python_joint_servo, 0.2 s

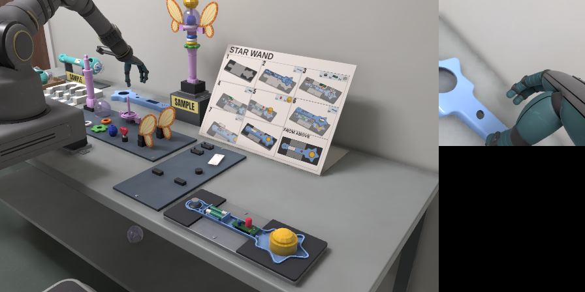R joints -26 61 0 68 -41 23 61, 622 237 79, 0 0 -100, 100 0 0, 54, tips 13 6 105, 20 73 105, 5 73 105. Torso joints 573. Base. Camera -367 -949 527, 71 56 -43, 62 -78 0
arm.servo_j([-0.459, 1.060, -0.009, 1.183, -0.722, 0.399, 1.058])
arm.gripper.move(0.054)
arm.move_thumb(0.013, 0.006, 0.105)
arm.move_index(0.020, 0.073, 0.105)
arm.move_middle(0.005, 0.073, 0.105)
torso.move(0.573)
base.move(0.000, 0.000, 0.000)

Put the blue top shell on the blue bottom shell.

arm.servo_j([-0.468, 1.203, -0.021, 1.052, -0.719, 0.385, 1.070])
arm.move_index(0.020, 0.072, 0.105)
